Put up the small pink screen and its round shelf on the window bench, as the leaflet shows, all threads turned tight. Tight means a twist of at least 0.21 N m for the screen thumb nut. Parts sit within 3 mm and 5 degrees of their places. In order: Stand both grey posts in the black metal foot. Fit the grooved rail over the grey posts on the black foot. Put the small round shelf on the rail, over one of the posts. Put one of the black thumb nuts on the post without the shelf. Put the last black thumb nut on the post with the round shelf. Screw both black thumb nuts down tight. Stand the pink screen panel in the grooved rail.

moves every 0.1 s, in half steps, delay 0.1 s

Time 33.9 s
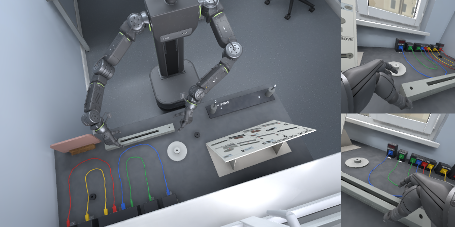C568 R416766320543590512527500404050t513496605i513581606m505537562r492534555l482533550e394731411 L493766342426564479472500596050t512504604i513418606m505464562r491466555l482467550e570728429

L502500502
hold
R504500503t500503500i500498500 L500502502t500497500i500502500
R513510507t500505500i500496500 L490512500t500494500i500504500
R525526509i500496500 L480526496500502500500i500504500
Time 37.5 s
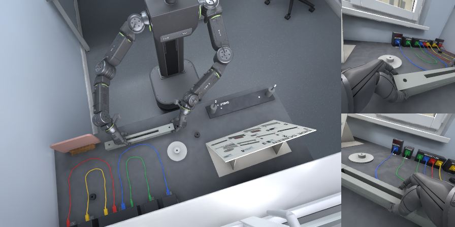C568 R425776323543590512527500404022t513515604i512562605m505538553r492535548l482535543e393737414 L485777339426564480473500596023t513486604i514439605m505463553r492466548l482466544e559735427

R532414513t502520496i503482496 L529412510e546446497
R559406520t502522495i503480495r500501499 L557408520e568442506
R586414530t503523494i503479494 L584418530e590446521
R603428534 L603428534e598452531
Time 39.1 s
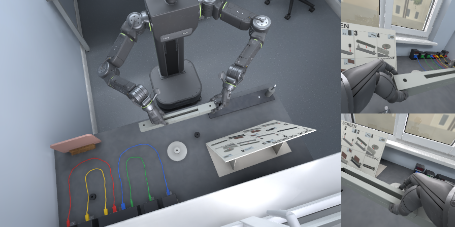C568 R482741340543590512527500404022t512516604i512562605m505538553r492536547l482535543e403728404 L541741356426564479473500596023t513486604i514439605m505463553r492465547l482465543e604709454

R627470539e576466459 L626472541
R628478541e581470462 L626478541
R628484541e583468466 L628484541
R628490541e588468469 L628490541
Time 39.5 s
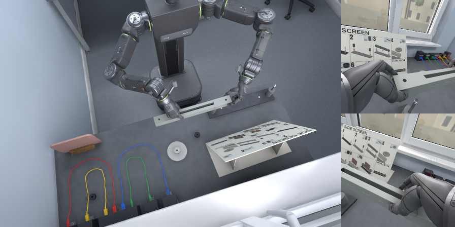C568 R501737346542590512527500404022t512516604i512563605m505538553r492536547l482535543e414724398 L561737362426564480473500596023t513486604i512440605m505463553r492464547l482465543e611709465

R628492541 L628494541500498500500
R626496541 L628496541
R626496541 L628498541
R628496541e606476489 L628498541
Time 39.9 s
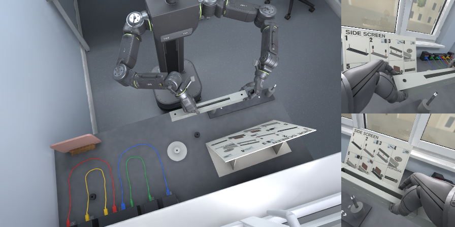C568 R521736351542590512527500404022t512516604i512563605m505538553r492536547l482535543e428720394 L581736368426564479473500596023t513486604i512440605m505463553r492464547l482465543e615712475

R628496541e609466494 L628498541
R626498543e610466500 L629498539
R626498543e613460507 L626498541
R624500540e613464515 L626500541
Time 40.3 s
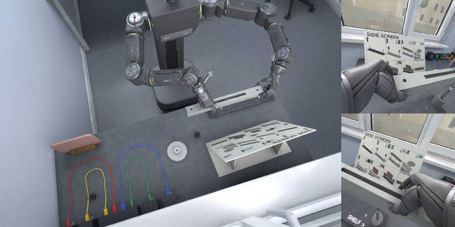C568 R542736358542590512527500404022t512516604i512563605m505538553r492536547l482535543e445716392 L601736374426564479473500596023t513486604i512440605m505463553r492464547l482465543e616714480

R624500540 L626502541
R624502540 L624504540
R615504536 L613504536
R597504532 L597506532
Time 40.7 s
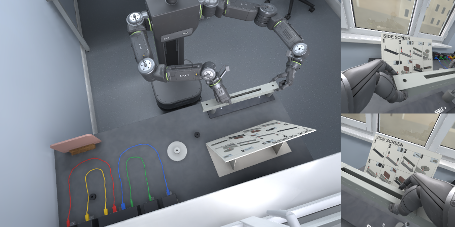C568 R562736364542590512528500404022t512516604i512563605m505538553r492536547l482535543e462711395 L621736380426564479473500596023t513486604i512440605m505463553r492464547l482465543e616714479

R565502524e567468530 L565502524e485500462
R534500513e537468518 L534500515e492496472
Le495496483
hold
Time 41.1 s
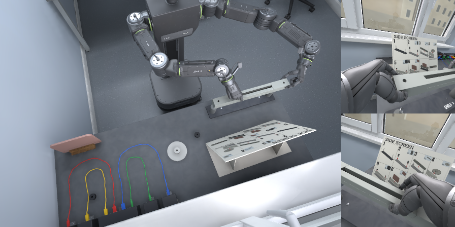C568 R575737368542590512528500404022t512516604i512563605m505538553r492536547l482535543e474708400 L634737383426564479473500596023t512486604i512440605m505463553r492464547l482465543e614714473

hold
hold
hold
hold
hold
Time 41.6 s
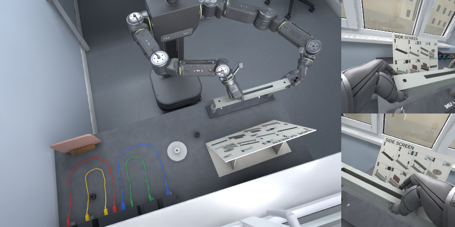C568 R575737368542590512527500404022t512516604i512563605m505538553r492536547l482535543e475707400 L635737384426564479473500596023t513486604i512440605m505463553r492464547l482465543e614714473

R495496505 L495498503
R494496507498498500500 L494498507498498502500
R494496511e496486499 L494500511
R493498513e496480499 L493500515
R493496513 L491500514
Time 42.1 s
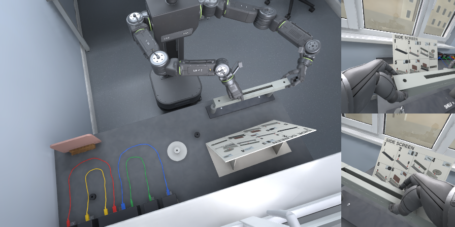C568 R575737368542590512528499404022t512516604i512563605m505538553r492536547l482535543e474706400 L634738384426563478472500596023t513486604i512440605m505463553r492464547l482465543e614714474

R491496512500500502500 L491500514
R491496512500498502500 L491500514498498500500
R491496512498498502500 L491500514498498502500
R493496513 L493500515
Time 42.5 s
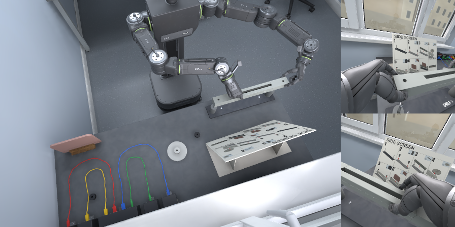C568 R574737370542590512528499404022t512516604i512563605m505538553r492536547l482535543e473704400 L633738386426563478472501596023t513486604i512440605m505463553r492464547l482465543e615715478

R493496515 L493498515
R493496513 L493498513
R491496512 L491498514t503477495
R491496512 L491500514
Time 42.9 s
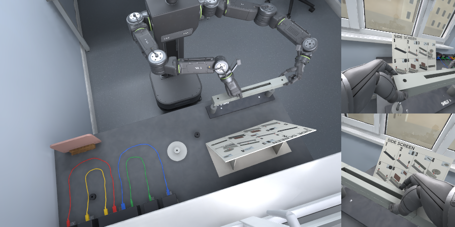C568 R573737372541590511529498404022t513516604i512563605m505538553r492536547l482535543e472703399 L633738388425562477472501596023t513486604i512440605m505463553r492464547l482465543e616715481

R491498512 L491500514
R494500511 L493502513
R494504509 L494504509
R497506505 L497506505
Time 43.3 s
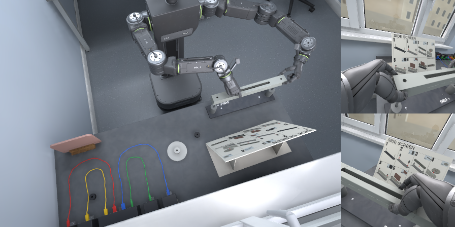C568 R573738373541590511529498404022t513516604i512563605m505538553r492536547l482535543e471703399 L632739390425562477472501596023t512486604i512440605m505463553r492464547l482465543e617716484

R495508503 L498508502
R498510502 L498510502
R495510503 L496512501
R495510503 L495512503
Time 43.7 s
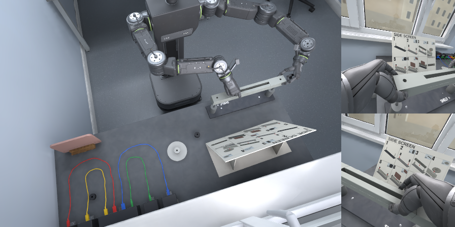C568 R573739373541590511529498404022t513516604i512563605m505538553r492536547l482535543e471704399 L632741390425562477472501596023t512486604i512440605m505463553r492464547l482465543e617716484

R495510503 L495510503
R498508502 L498508502
R500506500 L498506500
L500504500
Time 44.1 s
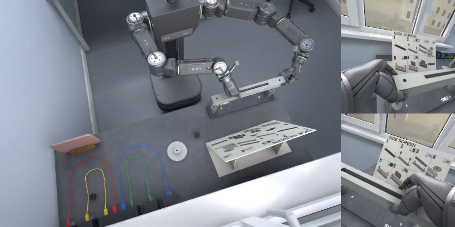C568 R573741373541590511529499404022t513516604i512563605m505538553r492536547l482535543e471706398 L632743390425562477472501596023t512486604i512440605m505463553r492464547l482465543e617717484

R499500504 L500502502
R497500505 L497500505
R494500507 L494500507
R493500505 L493500505
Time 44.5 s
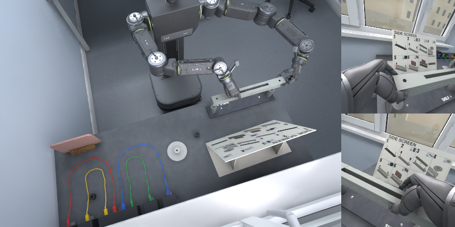C568 R573742374541590511529498404022t513516604i512563605m505538553r492536547l482535543e471706399 L632744390425562477472501596023t512486604i512440605m505463553r492464547l482465543e617717484

R493500503 L493500503
R494500501 L494500499
R494500499 L495500497
R496502499 L496502497
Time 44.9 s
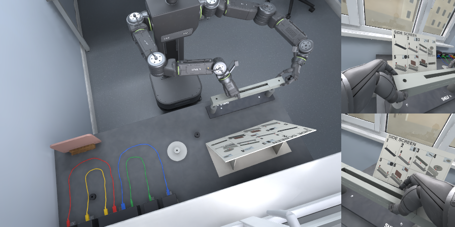C568 R572743374541590511529498404022t513516604i512563605m505538553r492536547l482535543e471706398 L632744390425562477472501596023t512486604i512440605m505463553r492464547l482465543e617717485

R498506500 L498506502
R498508502 L497508504
R497510504t501522494i504478494 L497510504
R497510504 L497512504
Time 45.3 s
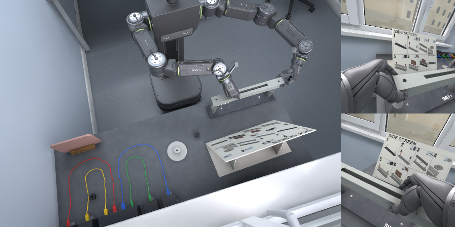C568 R573744373541590511529498404022t513516604i512563605m505538553r492536547l482535543e471707398 L632745390425562477472501596023t512486604i512440605m505463553r492464547l482465543e617718484

R497512504 L498512502
R497512504 L498512502
R497510504 L498510502
R498508502 L498510502
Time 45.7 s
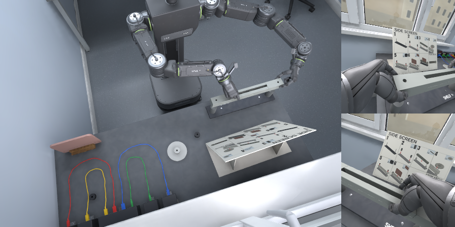C568 R573746373541590511529499404022t513516604i512563606m505538553r492536547l482535543e471708398 L632748390425562477472501596023t512486604i512440605m505463553r492464547l482465543e616719484

R500506500 L498506502
L498504502
R499502504 L500502502
L497502504
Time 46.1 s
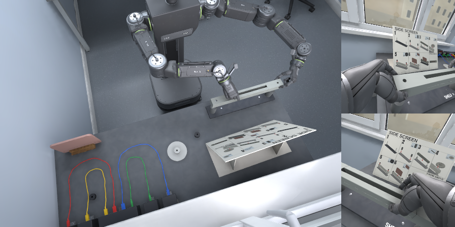C568 R573748373541590511529499404022t513516604i512563605m505538553r492536547l482535543e471709398 L632749390425562477472501596023t512486604i512440605m505463553r492464547l482465543e616719484

R497502505 L495500505
R495502505 L495500505
R493500505 L493500503
R494500501 L494500501
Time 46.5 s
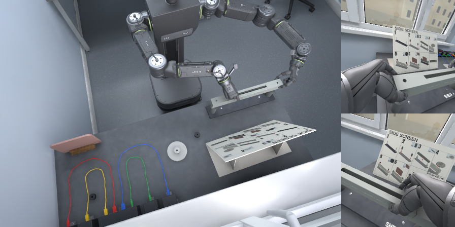C568 R573749374541590511529499404022t513516604i512563606m505538553r492536547l482535543e471710398 L632750391425562477472501596023t512486604i512439605m505463553r492464547l482465543e616720484

R494500499 L494500499
R496500499 L496500499
R498500502 L498500500
R499500504 L498500502
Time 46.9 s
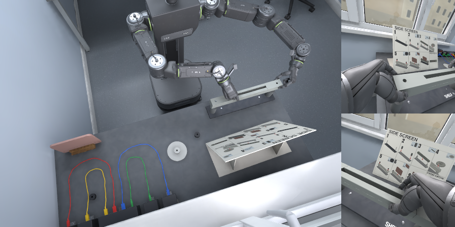C568 R572749373541590511529499404022t513516604i513563606m505538553r492536547l482535543e471710398 L632750390425562477472501596023t512486604i512440605m505463553r492464547l482465543e616720484

hold
L497498504
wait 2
R498512502 L496512501e497500495
R498526502 L496528501
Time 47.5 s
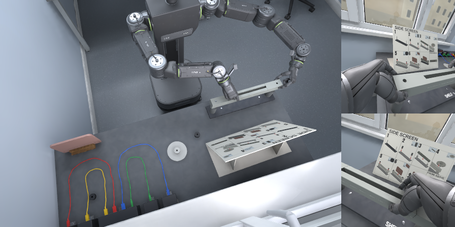C568 R573750374541590511529498404022t513516604i513563606m505538553r492536547l482535543e471710398 L632751390425562477472501596023t512486604i512440605m505463553r492464547l482465543e616720484

R498538502 L496538501
R498538502 L496540501
R497532504 L496532501
R497520504 L496522501
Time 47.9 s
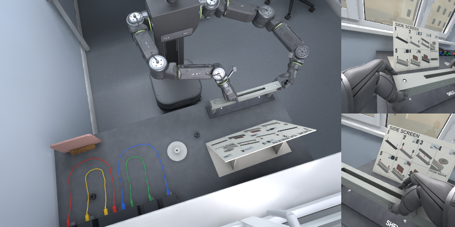C568 R573755373541590511529499404022t513516604i512563606m505538553r492536547l482535543e471713398 L632756390425562477472501596023t512486604i512440605m505463553r492464547l482465543e616721483

R497510504 L496512501
hold
R498500502
hold
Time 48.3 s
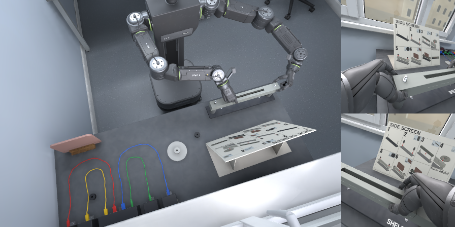C568 R573758373542590511529498404022t512516604i512563605m505538553r492536547l482535543e471715399 L632759390425562477472501596023t512486604i512440605m505463553r492464547l482465543e616723482

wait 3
R497498504t501511498i501489498 Lt501488498i501510498
Rt499500500i500499500 Lt499500500i500501500
Rt500499500i500501500 Lt500501500i500499500
Rt500498500i501501500 Lt500502500i500499500
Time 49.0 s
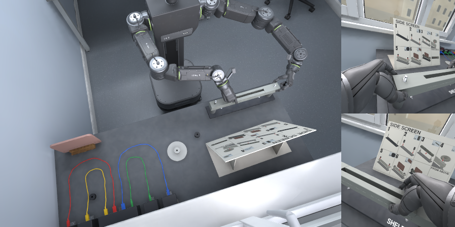C568 R573758374542590511529498404024t512515604i512564606m505538553r492536547l482535543e471715399 L632759390425562477472501596025t512487604i512438605m505463553r492464547l482465543e615723482

Ri501501500 Lt500502500i500498500
Rt500497500i500502500 Lt500502500i500498500
Rt500492500i500508500m500499504r500498502l500500502 Lt500507500i500491500m500501503r500502502l500501503
Rt500488500i500512500m500500505r500499502l500499503 Lt501511500i501487500m500500505r500502503
Rt500489500i500511500m500500505r500498505l501498505 Lt501508500m500500506r500502504l500501505
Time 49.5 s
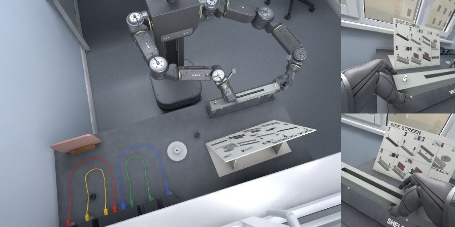C568 R573758374541590511529498404032t512509605i512570606m505537555r492535548l482535544e471715399 L632759390425562477472501596033t512493604i512432605m505463555r492465548l482466544e615723482

Rm500500505r500500504 Lm500500505r500501505
Ri500502500m500499504r500499503l500500503 Lm500500504
Rt501499500m500499503r500500502l500500501 Li500499500m500500503r500499503l500500501
Rm500500502l500500502 Lr500500502l501501502
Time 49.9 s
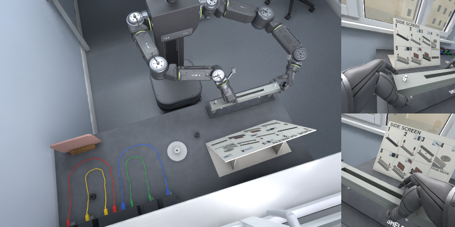C568 R573758374541590511529498404045t512500605i512579606m505536561r492534553l482533548e471715399 L632759390425562477472501596043t513499604i513423605m505463561r492466554l482466548e616723482

Rr500500502 L498496502
hold
R498496502
R494480499r500500501 L501480504
R486450497 L509452506
R475420493 L513422507
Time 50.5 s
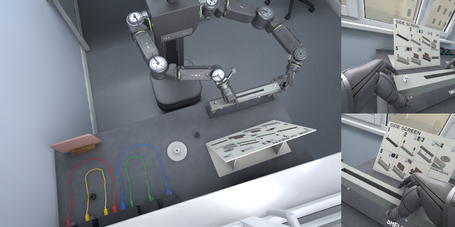C568 R572757373541590511529498404045t513500605i512579606m505537562r492534555l482533550e471715399 L632758390425562477472501596044t513499604i513423605m505463562r492467555l482467550e616722482

R463400490 L513400505500498498500
R444406474501504496500 L487404493501494496500
R421426457502508492500e429470477 L448428475503486495500
R399456436500512488500e405488474 L409458459506480493500
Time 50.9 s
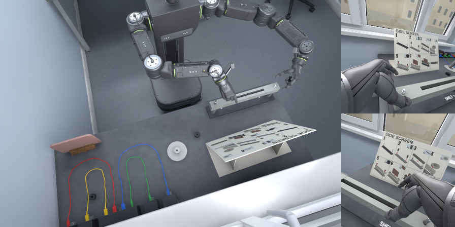C568 R567743371542590511528498404045t513500605i512579606m505537562r492534555l482533550e466709396 L633745390426563476470501595044t513499604i513423605m505463562r492467555l482467550e616718483

R383480423501514486500e388502477 L380482447506478491500e505488526
R376500417501514484500e385518482 L369494442506476491500e503482513
R375516415503516484500e386528489 L363500441506476491500e500486492
R376530417503516484500e391536496 L363504441506474493500e497484475
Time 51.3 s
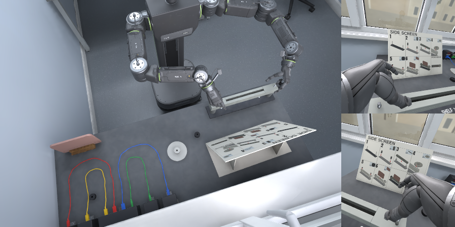C568 R550740359550586508521497402045t513500605i512579606m505537562r492534555l482533550e450708392 L617742381433568471459499591044t513499604i513423605m505463562r492467555l482467550e617715488

R378540418501516484500e397538503 L363504441506476493500e495486456
R378548419501516484500 L364504439504476491500e489484443
R378552418501516484500 L364502439506476491500e483486425
R380554420501514484500 L364502439506474491500e476486411
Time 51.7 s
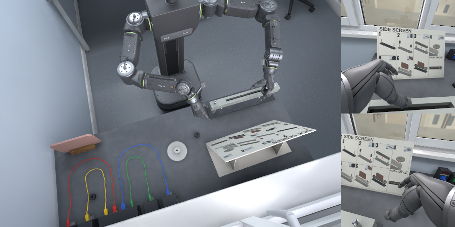C568 R531746345558582504512497401045t513500605i512579606m505537562r492534555l482533550e433714392 L596743372440572465447497585044t513499604i513423605m505463562r492467555l482467550e617712484

R380554420501514486500 L364502439506474491500
R382556420501516486500 L366504437504472491500
R380556420501516486500 L366504437504472491500
R382556420501516484500e453526519 L366506437504472491500
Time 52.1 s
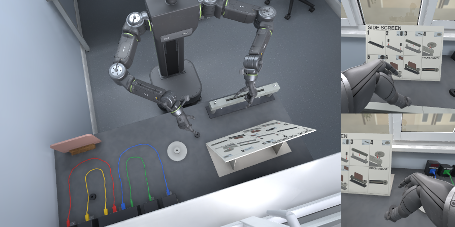C568 R516753334564577501505497400045t513500605i512579606m505537562r492534555l482533550e421720395 L578745363448576462438497578044t513499604i513423605m505463562r492467555l482467550e613711470

R382554418501516484500 L366510437506474491500
R382554418501516484500 L367520440506474491500
R382556420501516484500 L369532440506476491500e393508378
R389552426501516486500 L375548443506476491500
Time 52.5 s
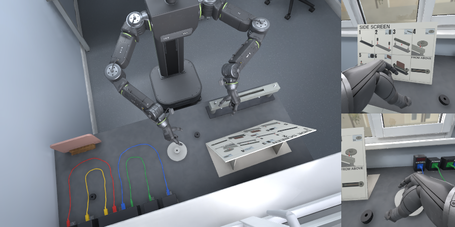C568 R496763319570571496496499400045t513500605i512579606m505537562r492534555l482533550e413724398 L555747351459580457426498567044t513499604i513423605m505463562r492467555l482467550e602711451

R399546434500514488500 L384564447506478491500
R423534449500512492500 L393580453506480491500
L403594457506482493500
R480508488 L416596464504484493500e385548443
